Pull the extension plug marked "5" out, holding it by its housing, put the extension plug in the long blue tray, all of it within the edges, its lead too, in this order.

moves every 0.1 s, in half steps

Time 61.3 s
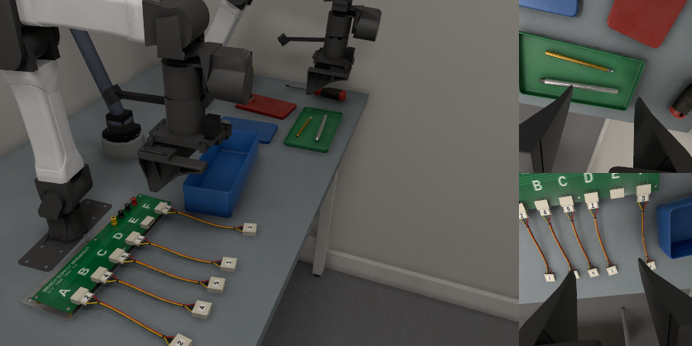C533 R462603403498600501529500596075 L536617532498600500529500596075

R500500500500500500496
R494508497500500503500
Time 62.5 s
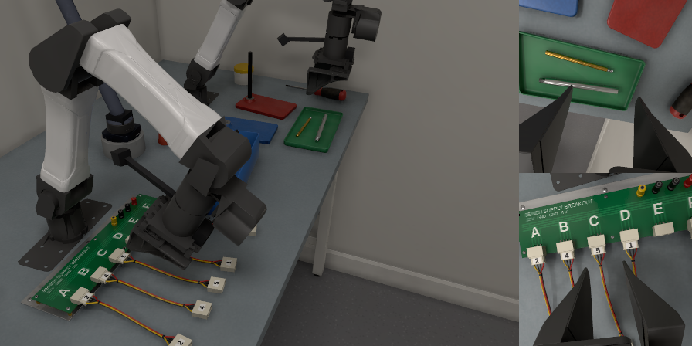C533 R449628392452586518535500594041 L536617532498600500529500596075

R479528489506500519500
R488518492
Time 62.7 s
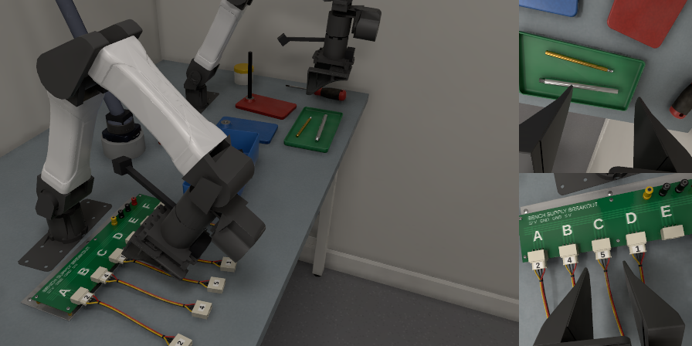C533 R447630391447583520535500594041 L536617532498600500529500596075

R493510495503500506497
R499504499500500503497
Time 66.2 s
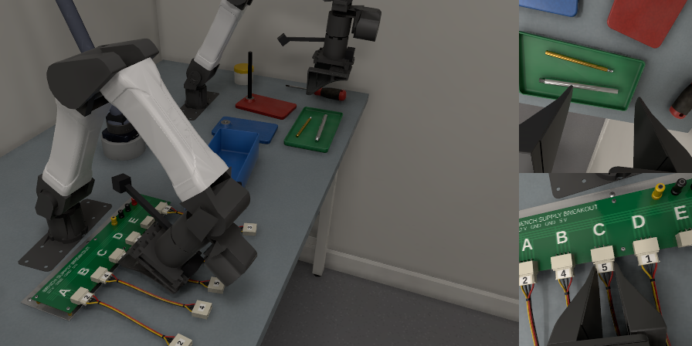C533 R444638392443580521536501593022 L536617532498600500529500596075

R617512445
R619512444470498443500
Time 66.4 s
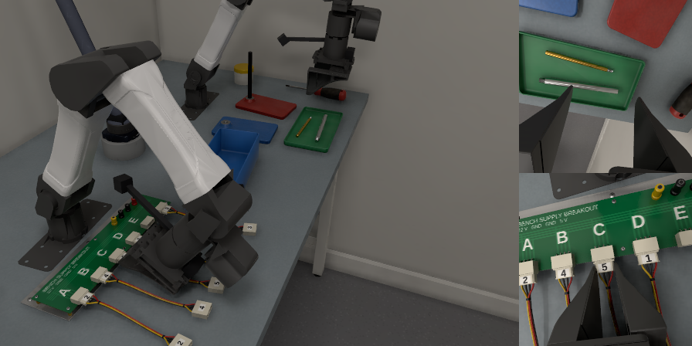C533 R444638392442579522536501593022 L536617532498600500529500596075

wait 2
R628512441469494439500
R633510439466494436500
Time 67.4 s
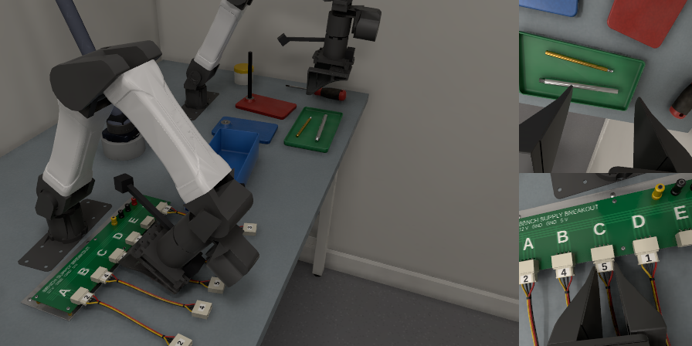C533 R444638392441578522536501593022 L536617532498600500529500596075

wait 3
R522508491495500488500
R536514486490500480500
R551520478486500472500
R565524471483500464500
R583522463478500455500
R601522454474500448500
R613520449472500442500
R625518444469500436500
R633518439467500430500
R639518436464498425500
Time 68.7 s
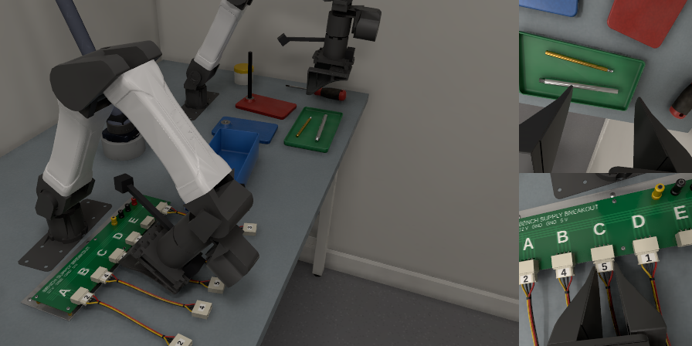C533 R444638392443579521536501593022 L536617532498600500529500596075

R643516435461498422500
R648516434463498420500
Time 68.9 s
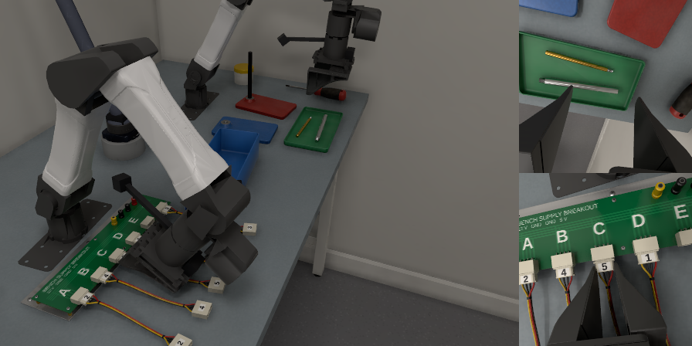C533 R444638392445581520536501593022 L536617532498600500529500596075

R648516434465498426500
R646516432467498430500
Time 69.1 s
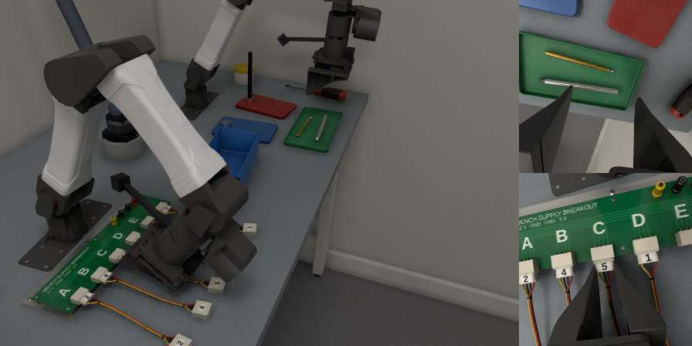C533 R445638392446582520536501593022 L536617532498600500529500596075

R645516434468498435500
R642516436469498436500
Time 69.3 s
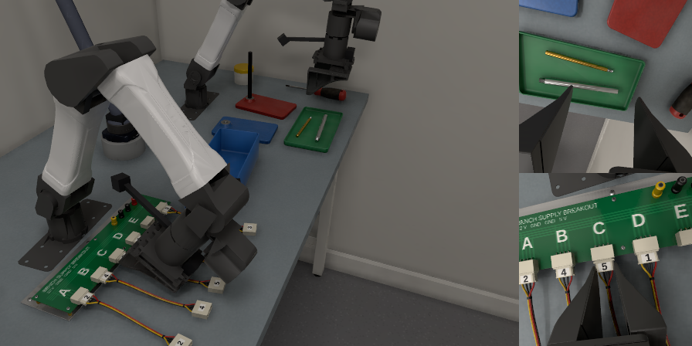C533 R445638392445581520536501593022 L536617532498600500529500596075

R500500500500500500500
hold
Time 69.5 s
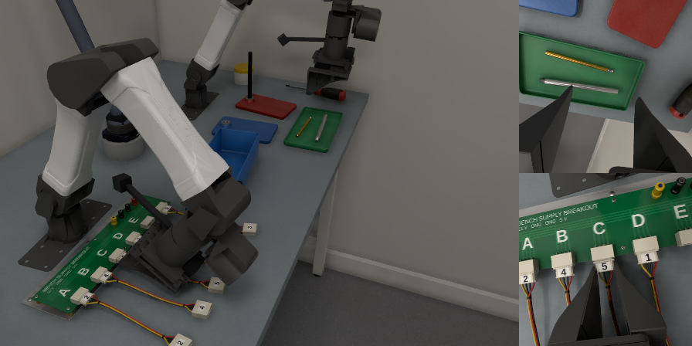C533 R444638392443579521536501593022 L536617532498600500529500596075

hold
L500500500
hold
R500500500500500500500
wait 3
R500500500500500500513
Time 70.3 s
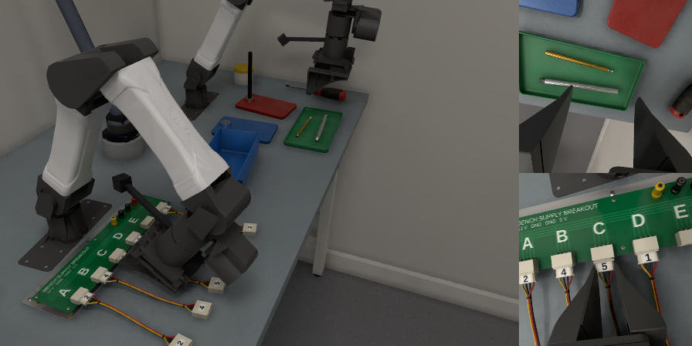C533 R444638392443579521536501593022 L536617532498600500529500596075

hold
hold
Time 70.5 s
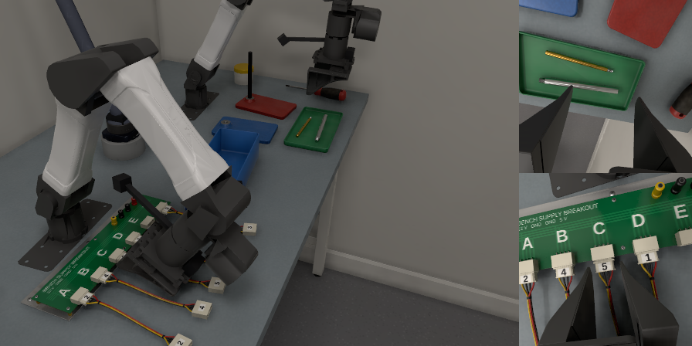C533 R444638392443579521536501593035 L536617532498600500529500596075

hold
hold
R503502500495500488500
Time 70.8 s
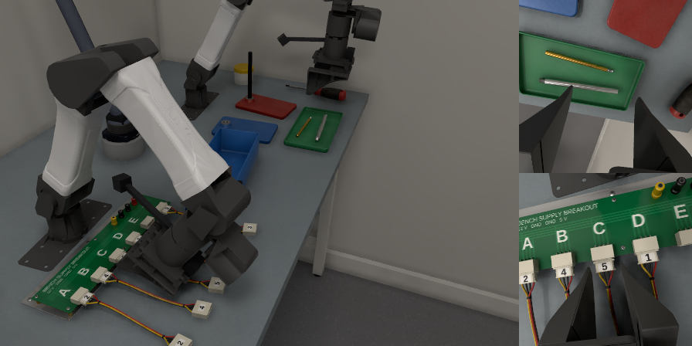C533 R444638392443580521536501593035 L536617532498600500529500596075

R506504497490498474500
R506504497486498464500
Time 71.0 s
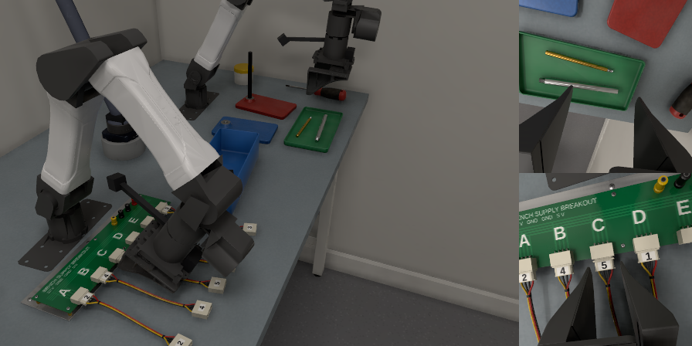C533 R444638392452586517536501593035 L536617532498600500529500596075

R504504499485498462500
R503504500486500464500
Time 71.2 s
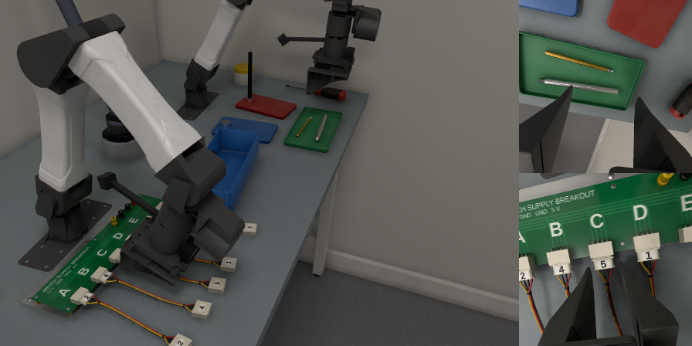C533 R445639392463592512535501594035 L536617532498600500529500596075

R500502500488500465500
R500502500491500476500
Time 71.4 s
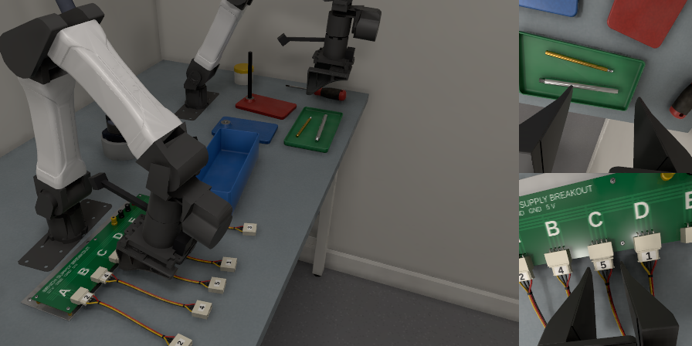C533 R445639392474596509536501593035 L536617532498600500529500596075

hold
hold
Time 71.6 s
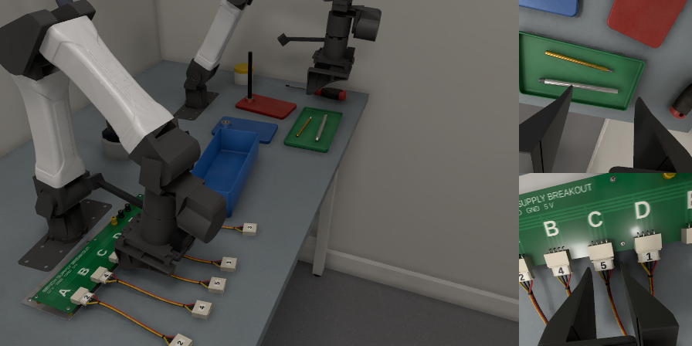C533 R445639392476597508536501593035 L536617532498600500529500596075

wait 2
R494498503499500499500
R491498502
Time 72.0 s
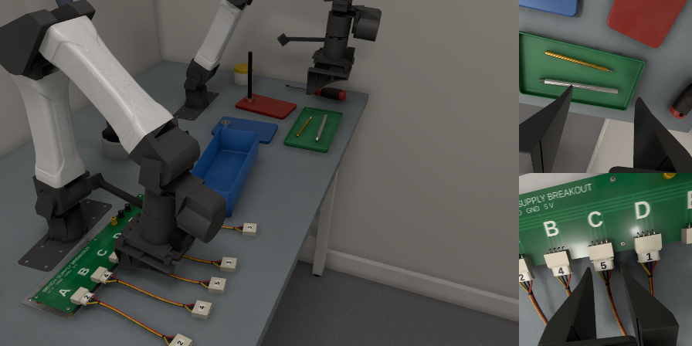C533 R445639392476597507535502594035 L536617532498600500529500596075

R491498502500502497500
hold
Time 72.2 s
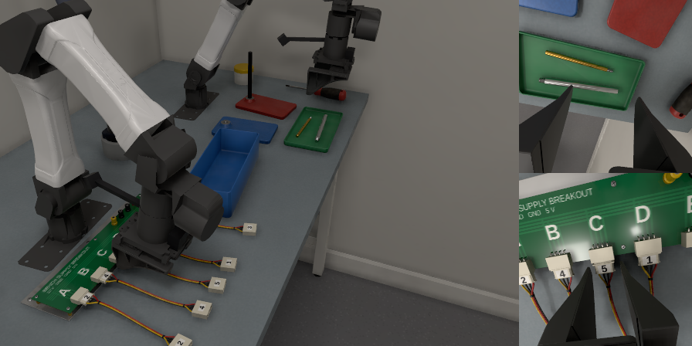C533 R444639392477597507536502593035 L536617532498600500529500596075

hold
R500500500
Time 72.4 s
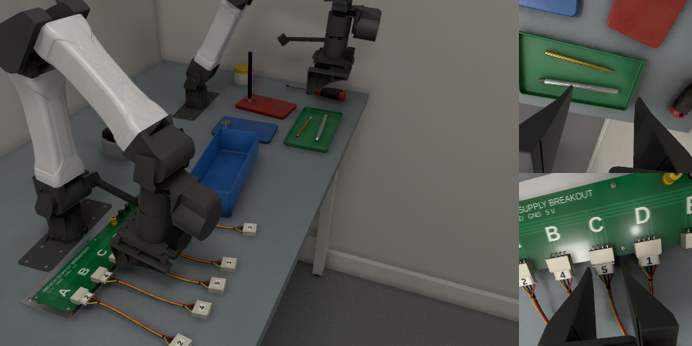C533 R444639392477597507536501593035 L536617532498600500529500596075

R500500500500500500465
hold
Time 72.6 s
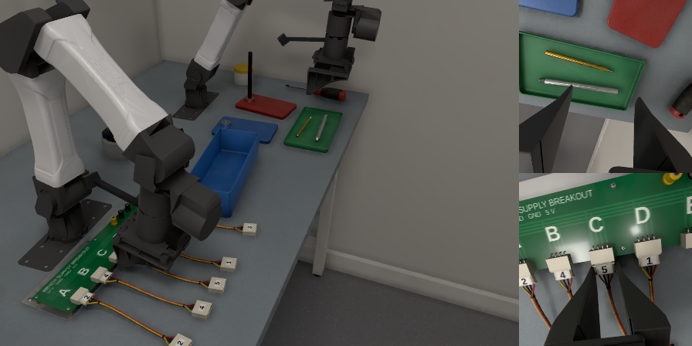C533 R444639392477597507536502593022 L536617532498600500529500596075

hold
hold
R504500499
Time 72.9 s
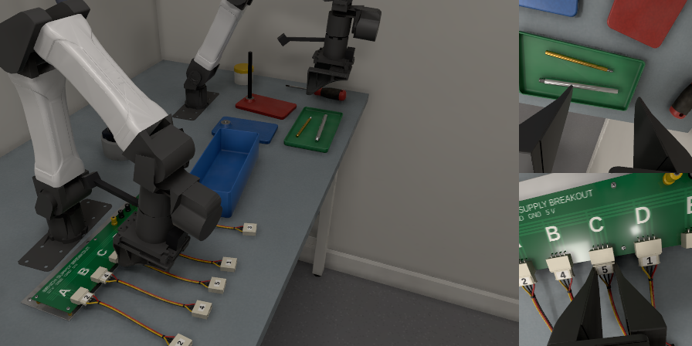C533 R444639392477597507536501593022 L536617532498600500529500596075

R517502492498500491500
R533506483492500483500
R551510476488500475500
R570512467483500467500
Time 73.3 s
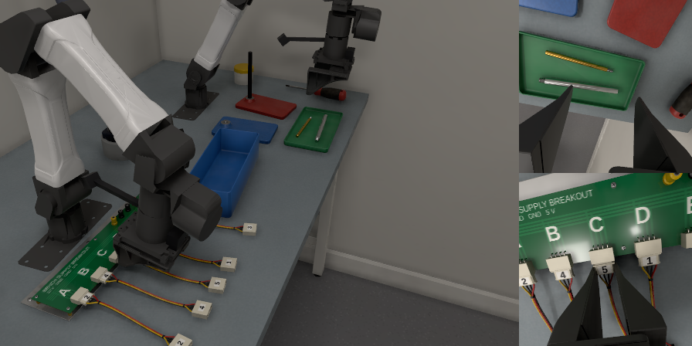C533 R444639392478597507536501593022 L536617532498600500529500596075

R602512451478500452500
R634512433472500439500
